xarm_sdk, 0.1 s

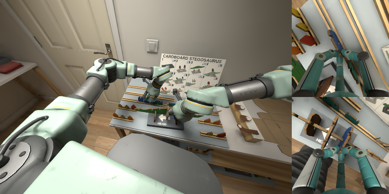R 415 -30 138, 36 12 -93, 22 -98 -4, 2, tips 0 -10 146, 6 6 144, -5 6 143. L 521 173 62, -5 34 -94, 99 16 0, 1, tips 0 11 145, 5 -5 144, -5 -5 144. Base. Camera 100 28 586, 62 23 -75, 35 -94 0
right.set_servo_cartesian([415.4, -30.1, 138.0, -177.4, -22.0, 11.6])
right.set_gripper_position(9)
right.move_thumb(0.0, -10.2, 145.8)
right.move_index(6.0, 5.8, 143.8)
right.move_middle(-4.9, 6.0, 143.4)
left.set_servo_cartesian([520.9, 172.7, 62.1, -180.0, -20.0, 98.9])
left.set_gripper_position(5)
left.move_thumb(0.0, 11.0, 144.9)
left.move_index(4.9, -4.9, 143.9)
left.move_middle(-5.4, -5.0, 143.6)
base.move(0.0, 0.0, 0.0)

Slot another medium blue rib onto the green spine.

right.set_servo_cartesian([414.8, -30.6, 127.8, -177.3, -21.9, 11.6])
right.set_gripper_position(89)
right.move_thumb(0.0, 11.6, 131.8)
right.move_index(-15.0, -9.2, 125.9)
right.move_middle(14.8, -9.2, 126.1)
left.set_servo_cartesian([521.0, 172.8, 62.0, -179.9, -20.0, 98.9])
left.set_gripper_position(151)
left.move_thumb(0.0, -12.5, 129.4)
left.move_index(-22.0, 12.2, 118.9)
left.move_middle(21.4, 12.0, 119.6)
